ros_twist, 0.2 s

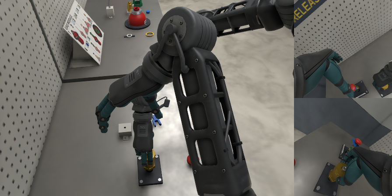R 478 -119 974, 0 0 -100, 13 99 0, 43, tips 15 16 124, 24 74 125, 7 74 125, -10 42 56. L 508 -12 1299, 0 0 -100, -100 0 0, 96, tips 15 12 123, 21 -106 124, 4 -106 125, -13 -107 122. Base. Camera 486 322 1669, -3 -73 -69, -100 8 -5

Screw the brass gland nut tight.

right_twist: {linear: {x: -0.001, y: -0.004, z: 0.000}, angular: {x: 0.03, y: 0.03, z: -1.48}}
right_gripper: {position: 0.028}
right_thumb: {thumb_x: 0.000, thumb_y: 0.000, thumb_z: 0.000}
right_index: {index_x: 0.000, index_y: 0.000, index_z: 0.000}
right_middle: {middle_x: 0.000, middle_y: 0.000, middle_z: 0.000}
right_ring: {ring_x: 0.000, ring_y: 0.000, ring_z: 0.000}
left_twist: {linear: {x: 0.000, y: 0.000, z: 0.000}, angular: {x: 0.00, y: 0.00, z: 0.00}}
left_gripper: {position: 0.096}
left_thumb: {thumb_x: 0.000, thumb_y: 0.000, thumb_z: 0.000}
left_index: {index_x: 0.000, index_y: 0.000, index_z: 0.000}
left_middle: {middle_x: 0.000, middle_y: 0.000, middle_z: 0.000}
left_ring: {ring_x: 0.000, ring_y: 0.000, ring_z: 0.000}
cmd_vel: {linear: {x: 0.000, y: 0.000}, angular: {z: 0.00}}
